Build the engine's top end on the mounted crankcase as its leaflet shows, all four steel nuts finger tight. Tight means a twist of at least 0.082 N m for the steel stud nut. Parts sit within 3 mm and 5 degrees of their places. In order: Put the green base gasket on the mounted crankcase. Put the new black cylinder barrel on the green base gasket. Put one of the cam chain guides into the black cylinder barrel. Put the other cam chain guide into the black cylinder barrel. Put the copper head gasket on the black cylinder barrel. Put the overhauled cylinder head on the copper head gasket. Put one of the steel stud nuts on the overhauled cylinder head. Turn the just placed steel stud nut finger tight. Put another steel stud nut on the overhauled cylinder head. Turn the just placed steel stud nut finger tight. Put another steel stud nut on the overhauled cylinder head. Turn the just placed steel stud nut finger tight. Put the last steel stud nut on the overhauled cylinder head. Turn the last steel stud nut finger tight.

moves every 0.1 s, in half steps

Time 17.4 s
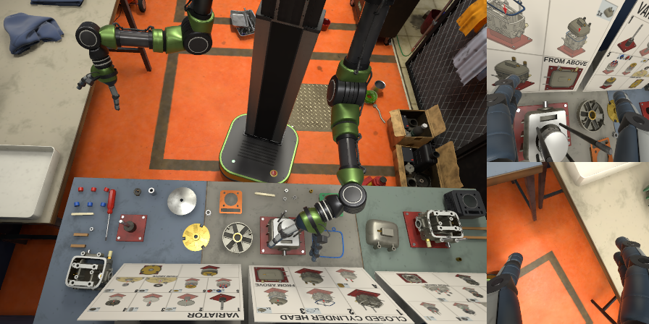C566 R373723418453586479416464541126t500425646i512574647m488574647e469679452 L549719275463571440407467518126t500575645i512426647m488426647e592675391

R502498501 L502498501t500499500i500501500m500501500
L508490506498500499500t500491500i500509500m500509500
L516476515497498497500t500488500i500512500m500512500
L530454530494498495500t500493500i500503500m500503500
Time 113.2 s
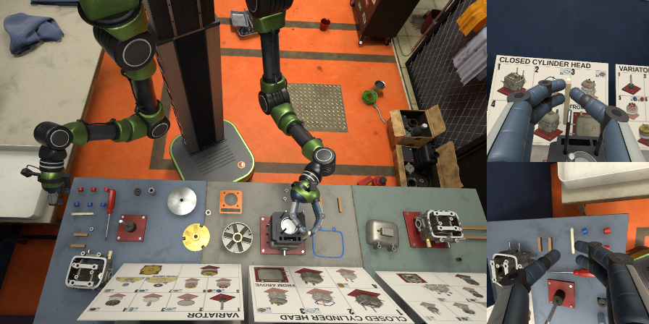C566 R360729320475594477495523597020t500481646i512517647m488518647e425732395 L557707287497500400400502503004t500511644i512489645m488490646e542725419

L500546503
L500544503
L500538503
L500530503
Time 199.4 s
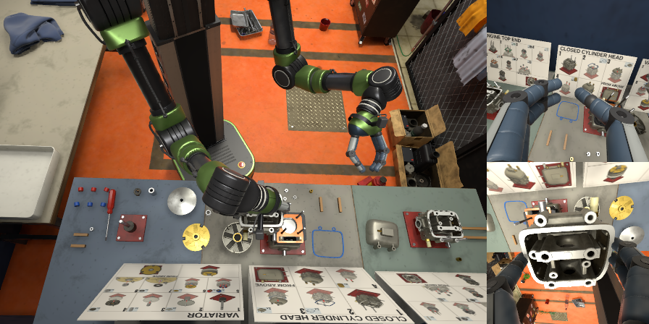C566 R521683296509599505400510499111t500435646i512564647m488563647e461681351 L596674325511541410401500488018t500518646i512483647m488483646e552694429

hold
R496494502
R496494502
hold
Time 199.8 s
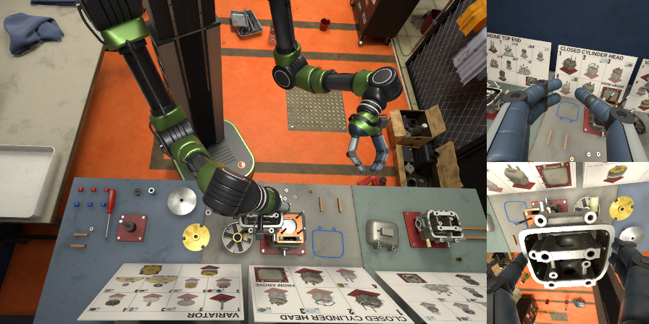C566 R521684296509599505400509499111t500435646i512564647m488563647e461682351 L596674325511541410401500488018t500518646i512483647m488483646e552694429

hold
hold
R542486496502502501500
R586482490502504504500
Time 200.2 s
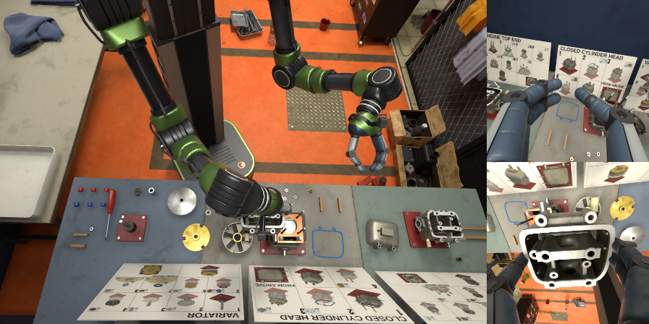C566 R524683295509599506400509500111t500436646i512565647m488564647e461681351 L596674325511541410401501488018t500518646i512483647m488483646e552694429

R617484487501504508500
R618492488498502512500
R604498492495500512500
R585502497494498511500
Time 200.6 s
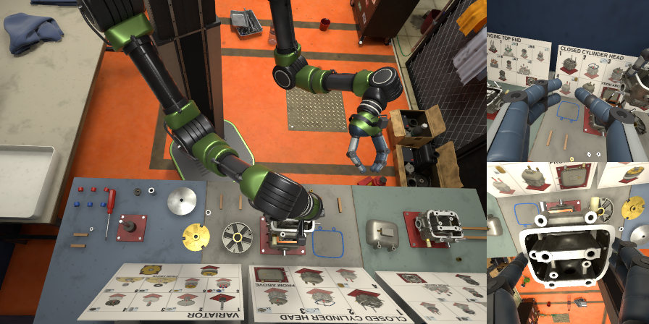C566 R544683293502600505400502501111t500436646i512565647m488564647e474671347 L596674325511541410401500488018t500518646i512483647m488483646e552694429

R555510499
R531520500496500505500
R510522500
R502520501
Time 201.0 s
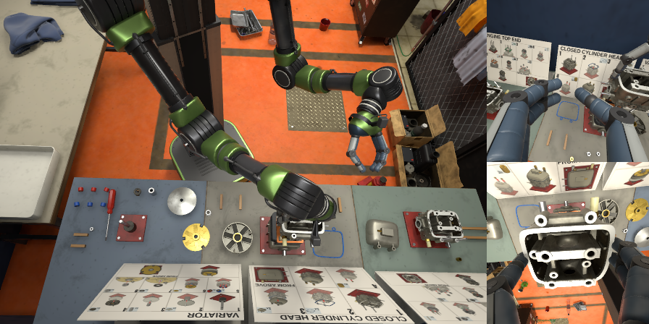C566 R550688292499600503400499501111t500436646i512565647m488564647e479668348 L596674325511541410401500488018t500518646i512483647m488483646e552694429

R497510500
hold
hold
R497492503
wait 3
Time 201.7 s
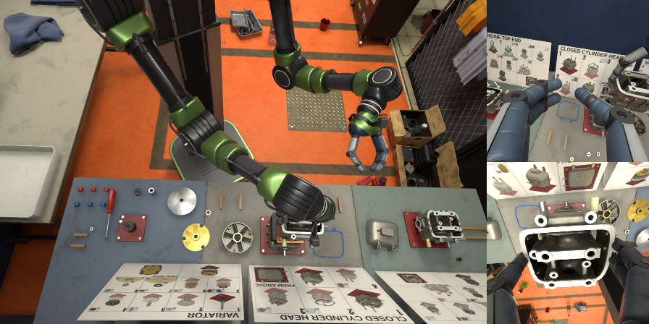C566 R550690292499600503400499501111t500436646i512565647m488564647e479669348 L596674325511541410401500488018t500518646i512483647m488483646e552694429

hold
R495490503
R495488503
hold
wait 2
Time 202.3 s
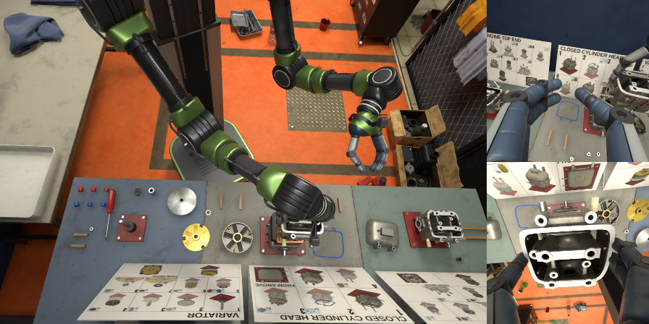C566 R550689292499600503400499501111t500436646i512565647m488564647e479669348 L596674325511541410401500488018t500518646i512483647m488483646e552694429

hold
R497494500504498498500
R496496499508496499500
R496498499510496500500
R496498499509498502500
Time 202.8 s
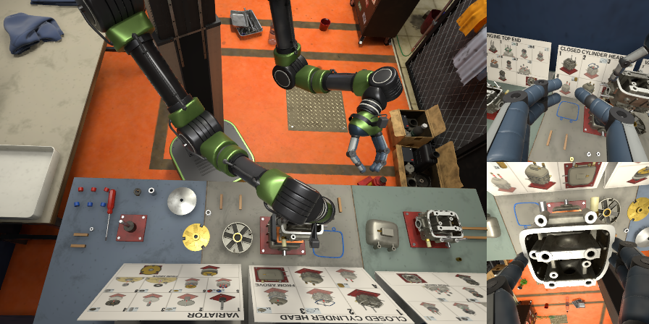C566 R550690292499600506400499499111t500436646i512565647m488564647e479668347 L596674325511541410401500488018t500518646i512483647m488483646e552694429

hold
R496492502503500500500
hold
hold
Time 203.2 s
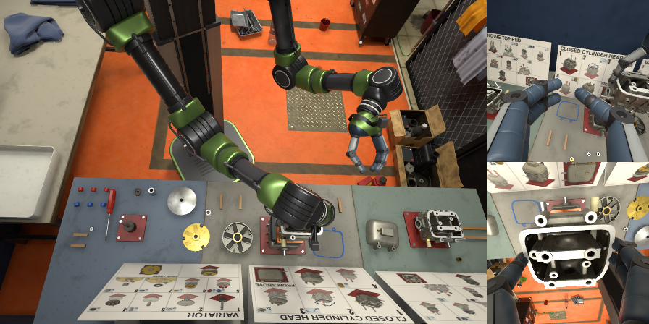C566 R550690292498600509400498499111t500436646i512565647m488564647e479667346 L596674325511541410401500488018t500518646i512483647m488483646e552694429

hold
hold
R496496502
R496500502501498498500
R496502502
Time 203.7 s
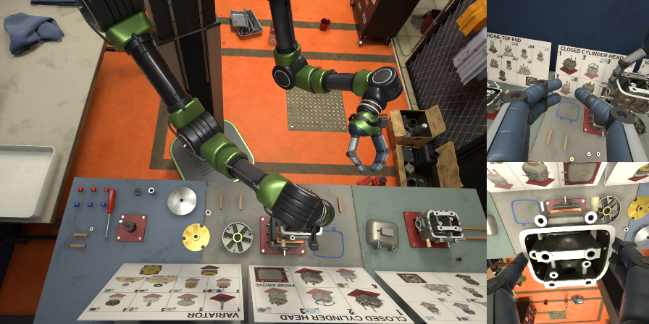C566 R550691292498600509400499498111t500436646i512565647m488564647e479667346 L596674325511541410401500488018t500518646i512483647m488483646e552694429

R497502503
R497502503500500500500
R497504503
R496502502
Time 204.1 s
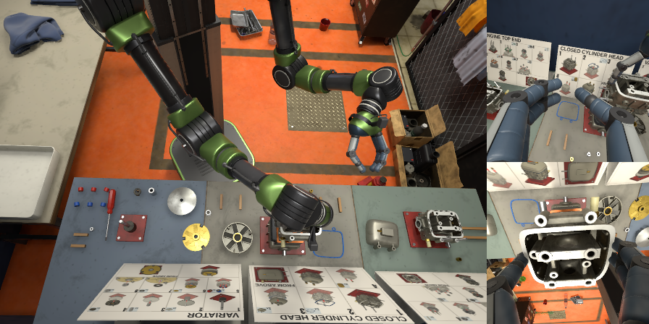C566 R550693292498600509400499498111t500436646i512565647m488564647e478668347 L596674325511541410401500488018t500518646i512483647m488483646e552694429

R496502502
hold
hold
hold
hold
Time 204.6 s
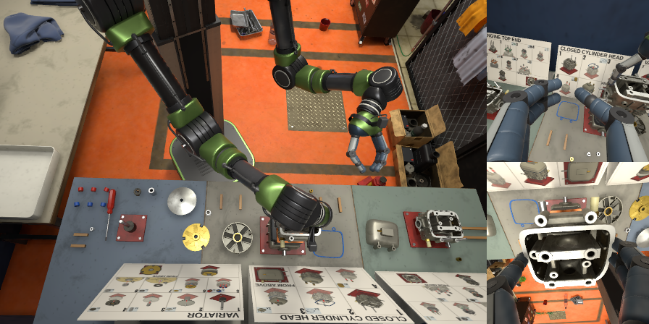C566 R550694292498600509400499498111t500436646i512565647m488564647e478668347 L596674325511541410401500488018t500518646i512483647m488483646e552694429

R497504503
R497516503t500536502i500473502
R497532503
R497538503
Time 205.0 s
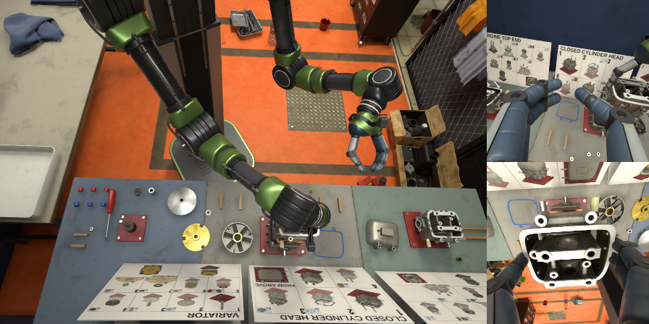C566 R550699292498600509400499498111t500436646i512565647m488564647e477669348 L596674325511541410401500488018t500518646i512483647m488483646e552694429

R496542502
R496542502
R496536502502502501500
R497526503
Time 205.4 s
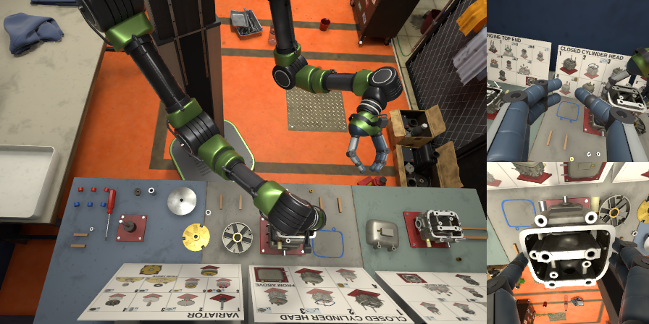C566 R550707292498599510400498499111t500436646i512565647m488564647e476671349 L596674325511541410401500488018t500518646i512483647m488483646e552694429

R497512503
hold
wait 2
R496492502
R497496500
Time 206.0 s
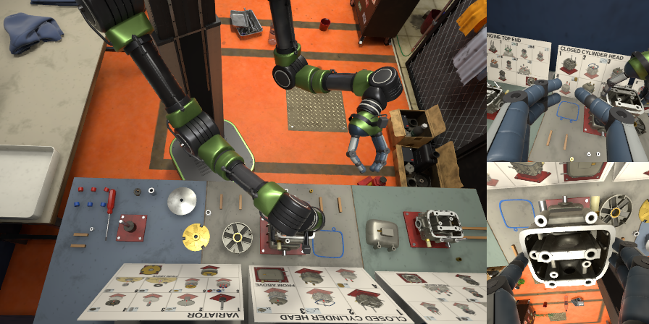C566 R550709292498599510400498499111t500436646i512565647m488564647e476672349 L596674325511541410401500488018t500518646i512483647m488483646e552694429

R497500500
R497502500
R496504502
R496504502
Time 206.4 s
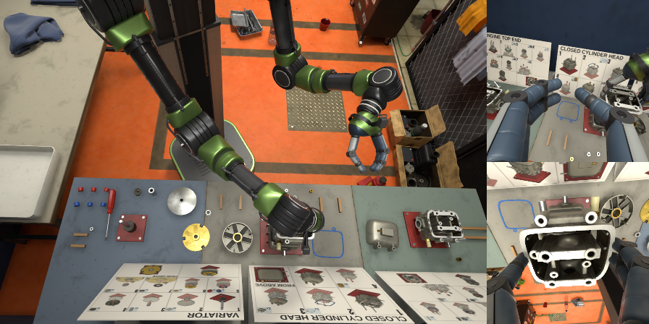C566 R550711292498599510400498499111t500436646i512565647m488564647e476672349 L596674325511541410401500488018t500518646i512483647m488483646e552694429

R496504502
R496504502
R496506502
R496506502498498499500
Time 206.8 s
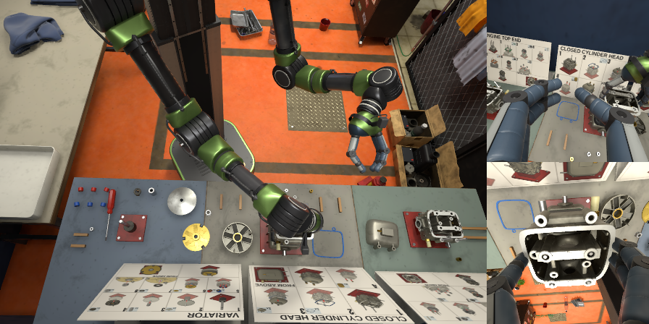C566 R550712292498599510400498499111t500436646i512565647m488564647e476672350 L596674325511541410401500488018t500518646i512483647m488483646e552694429

R497504500
R497504500
R496502502
R496500502
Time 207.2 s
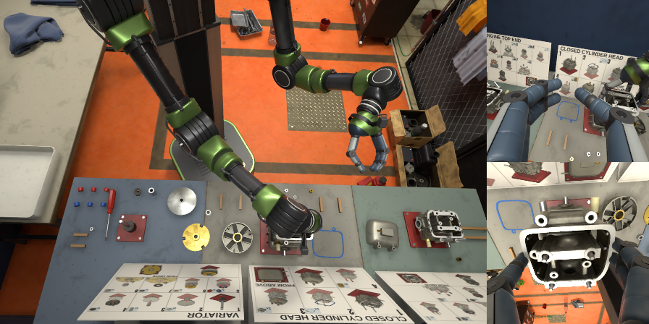C566 R550714292499600509400499498111t500436646i512565647m488564647e475673350 L596674325511541410401500488018t500518646i512483647m488483646e552694429

hold
hold
R497492500
hold
hold
hold
R496492502500500500500
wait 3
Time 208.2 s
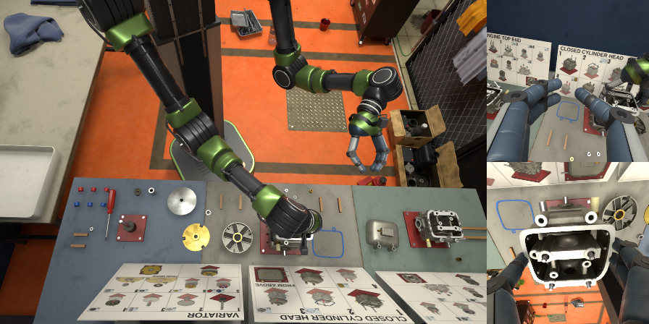C566 R550714292499600510400499498111t500436646i512565647m488564647e475673350 L596674325511541410401500488018t500518646i512483647m488483646e552694429

Rt500534502i500474503m500474502
R497498503t500516502i500488502m500488502
Rt500499500i500501500m500501500
Rt500498500i500501500m500501500
Rt500497500i500502500m500502500
Rt500497501i500503501m500503501
Rt500493500i500506500m500507500
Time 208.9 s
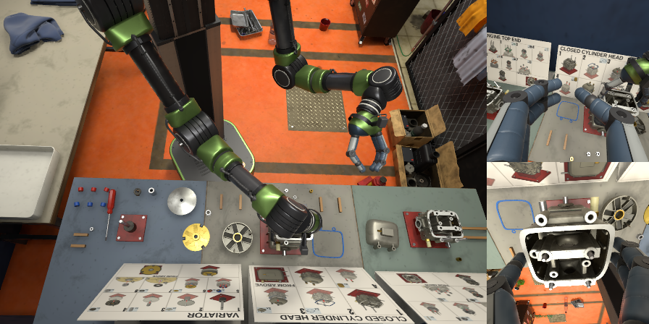C566 R550714292499600510400499498119t500432646i512569647m488568647e475672350 L596674325511541410401500488018t500518646i512483647m488483646e552694429

Rt500493500i500505500
hold
hold
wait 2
R497498500
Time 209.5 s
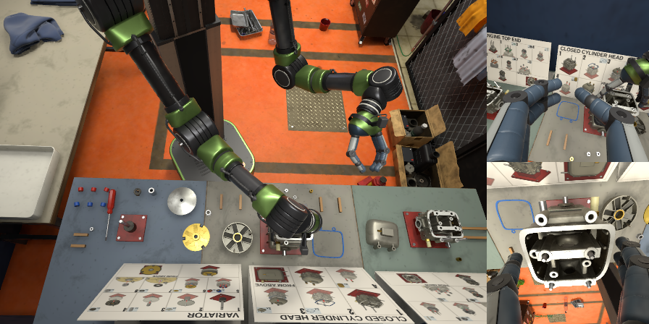C566 R550714292499600510400499498126t500425646i512574647m488574647e475672350 L596674325511541410401500488018t500518646i512483647m488483646e552694428

R497490500
R497474500499500502500
R496452502
R497432503
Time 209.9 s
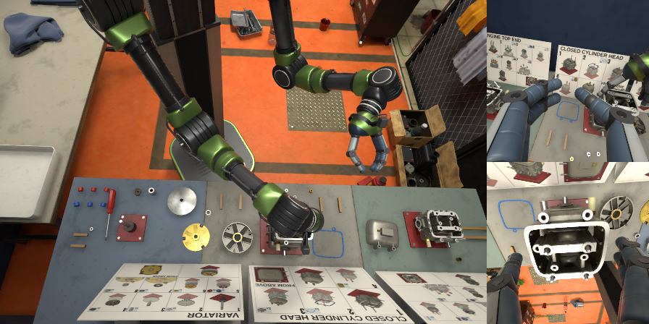C566 R550709292498600509400498498126t500425646i512574647m488574647e476672349 L596674325511541410401500488018t500518646i512483647m488483646e552694428

R497428503
R499434502
R497456500
R497476500
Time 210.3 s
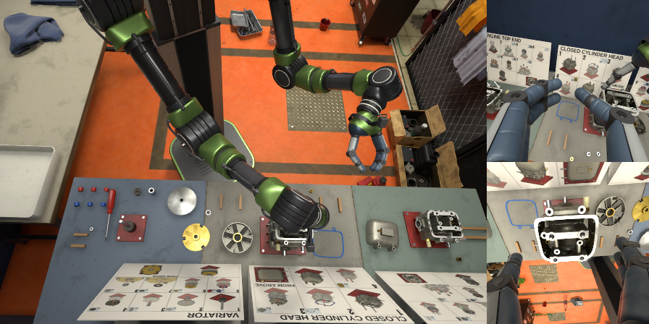C566 R550699292498600509400498498126t500425646i512574647m488574647e477670348 L596674325511541409401500488018t500518646i512483647m488483646e552694428

hold
hold
hold
R495498503t500501500 L496500502i500499500m500499500
R479496506497502497500t500509500i500491500m500491500 L489514504506498502500t500504500i500496500m500496500
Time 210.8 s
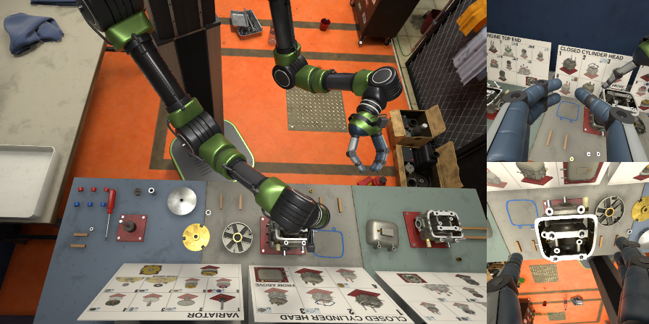C566 R550699292498600509400498498126t500426646i512573647m488573647e477669348 L596674325511541410401500488018t500519646i512483647m488483646e552694429

R457494509492506494500t500512500i500488500m500488500 L481532508513496503500
R423492512485510490500t500511499i500489499m500490499 L466562511525494507500
R392492515479514485500t500510499i500490499m500490499 L452588515534490509500
R361490521473520483500t500511500i500489500m500489500 L440610516542488511500
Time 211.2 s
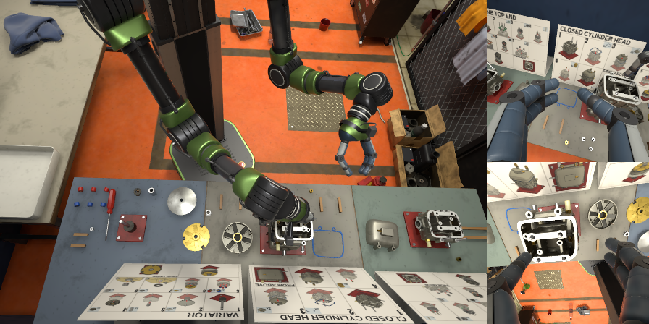C566 R537698294505600499400505505100t500440645i512558646m488558647e469679353 L590686327512555417401498484026t500522646i512479647m488479646e548696430

R342492526470522480500t500512500i500488500m500488500 L436620518547486512500
R331496527470524483500t500512500i500488500m500488500 L435626519550486515500
R326506526475524487500t500512500i500488500m500489500 L435630519551486516500
R325516524479524494500t500512500i500488500m500488500 L438630519550486515500
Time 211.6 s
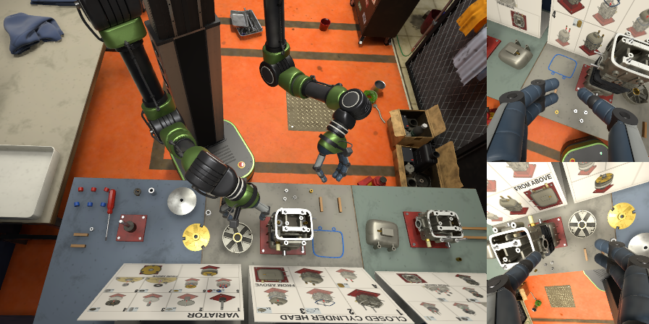C566 R508697297514597481403517517071t500455646i512544647m488544647e449694370 L579709330512578438403495475026t500522646i512479647m488479646e542698433

R325526522483524499500t500512500i500488500m500488500 L438632519550486515500
R323532520486524501500t500512500i500488500m500488500 L438630519550486515500
R323534520486524501500t500512500i500488500m500488500 L436630518550486515500
R323536520487526503500t500512500i500488500m500488500 L436632518550486515500
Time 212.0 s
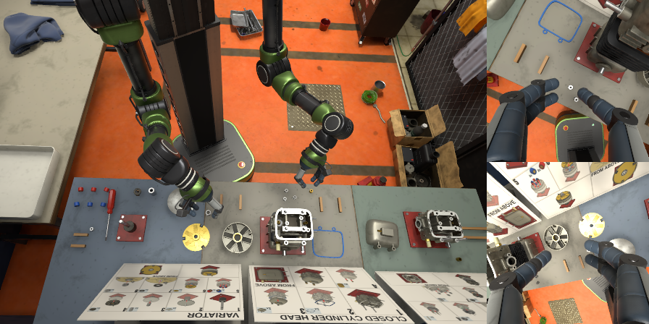C566 R477702300512595470406520528043t500470646i512529647m488530647e434700388 L568732334508593465406495465026t500522646i512479647m488479646e538698433

R323536520487526503500t500503499i500498499m500497499 L439630517550486515500
R324538519489524504500t500513497i500490498m500490498 L442624517547486512500
R327542516492524504500t500503500i500498500m500497500 L449610515542488511500
R331546511499522504500t500511497i500491498m500491498 L459586513534490509500
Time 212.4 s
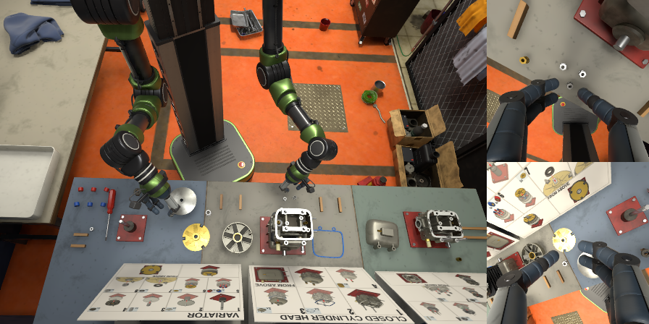C566 R447709302506593464411522540026t500479644i512522646m488522646e430701405 L558754337502600493410499457026t500522646i512479647m488479646e538697428

R332552507503522505500t500499501i500499501m500499501 L471560510522494508500
R334556504509520505500t500506499i500495499m500495499 L484532507512496505500
R335562502512520505500t500513495i500490497m500490497 L492514504
R339564500516518506500t500497502i500501501m500501501
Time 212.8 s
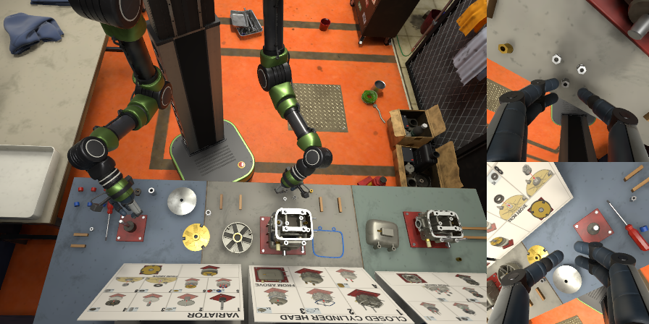C566 R419719303501595468416518551009t500488642i512515644m488515644e432701406 L556760338500600500411500455026t500522646i512479647m488479646e538696425

R342566497519518505500t500492503
R342568494522518505500
R345568494523516503500
R353572493523516503500t500499500
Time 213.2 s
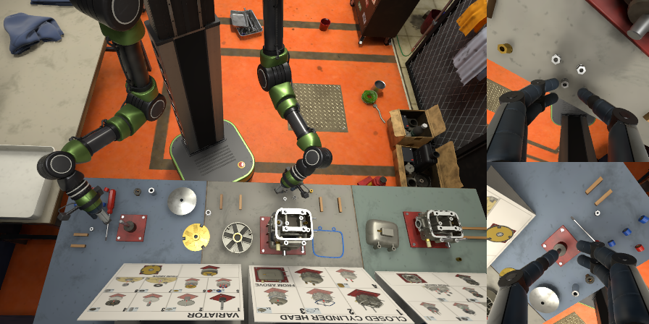C566 R392731302496598480421510561025t500478646i512520647m488520647e427701395 L555760338500600500411500455026t500522646i512479647m488479646e538696425

R370574492522514502500
R400578493521510499500
R428582493518506497500
R454582493517504496500
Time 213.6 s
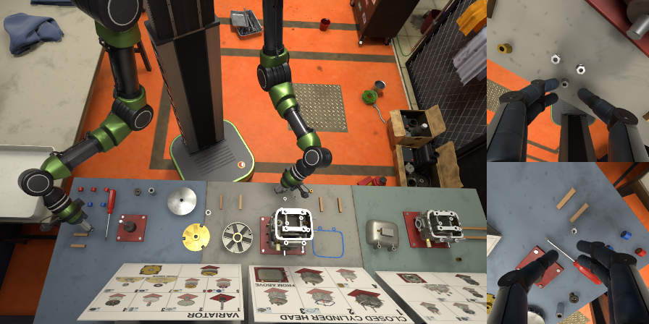C566 R375745300497600492425503566025t500478645i512520647m488520647e418699384 L555760338500600500411500455026t500522646i512479647m488479646e538696425

R468578492515504494500
R478566492512504495500
R484550494508502496500
R490530500
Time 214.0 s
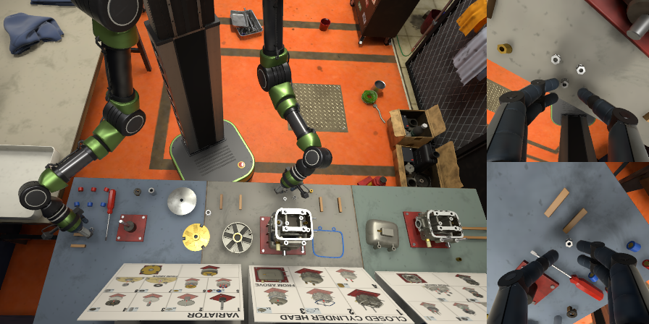C566 R371756299500600500426500568025t500478645i512520647m488520647e413697378 L555760338500600500411500455026t500522646i512479647m488479646e538696425

hold
R500502503500500500500
hold
hold
hold
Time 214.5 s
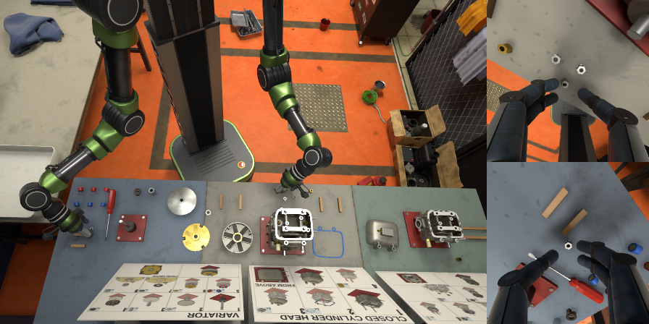C566 R371757299500600500426500567025t500478645i512520647m488520647e412697378 L555760338500600500411500455026t500522646i512479647m488479646e538696425

hold
hold
R503498503
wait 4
L502502501
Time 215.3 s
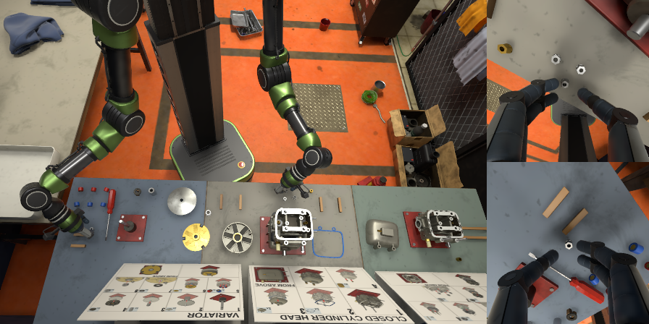C566 R371757299500600500426500567025t500478645i512520647m488520647e412697378 L555760338500600500411500455026t500522646i512479647m488479646e538696425

L502508501500502500500
L504510501
L504512501
L504512501
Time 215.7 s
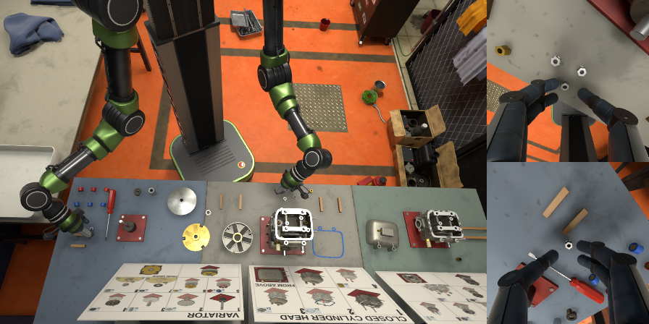C566 R371757299500600500426500567025t500478645i512520647m488520647e412697378 L556761338500600500411500455026t500522646i512479647m488479646e539696425

L502512501
L500512503500502500500
L500512503
L500512503
